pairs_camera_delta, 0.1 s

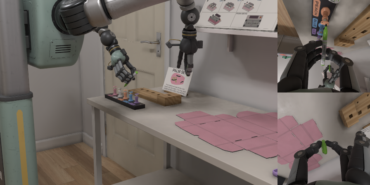R 209 -89 1528, 0 94 33, -8 -33 94, 5, tips 0 -12 144, 23 89 140, 0 10 145, -23 78 145. L -40 -70 1693, 47 83 -29, 71 -17 68, 6, tips 0 13 144, 23 -11 146, 0 -11 146, -23 -10 146. Base. Camera 448, -1 -97 -23

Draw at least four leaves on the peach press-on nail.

R: position x=+0 y=+0 z=+0 grip=-5 thumb thumb_x=+0 thumb_y=+30 thumb_z=-18 index index_x=+0 index_y=+1 index_z=-1 middle middle_x=+0 middle_y=-46 middle_z=-38 | L: position x=+6 y=+5 z=-9 rotation rx=+0.0 ry=-0.1 rz=+0.0 grip=-6 thumb thumb_x=+0 thumb_y=-30 thumb_z=-17 index index_x=+0 index_y=+18 index_z=-9 middle middle_x=+0 middle_y=+20 middle_z=-10 ring ring_x=+0 ring_y=+20 ring_z=-11 | base forward=+0 left=+0 turn_left=+0.0
